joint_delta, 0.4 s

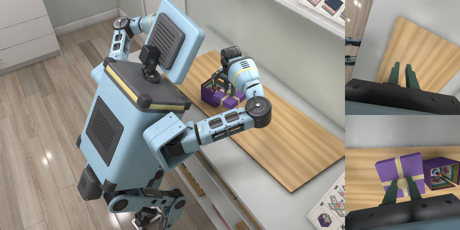R joints 134 27 -83 101 -78 100 -115, 484 -90 172, 1 1 -100, -20 98 0, 27. L joints 142 59 -93 112 103 -98 -26, 472 293 158, 1 0 -100, 98 19 1, 16. Torso joints 321. Base. Camera -345 -1046 1267, 34 63 -70, 84 -54 -8

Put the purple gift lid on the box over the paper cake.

R508357493377491492517497 L503500502500502498501500 T498 B500500500
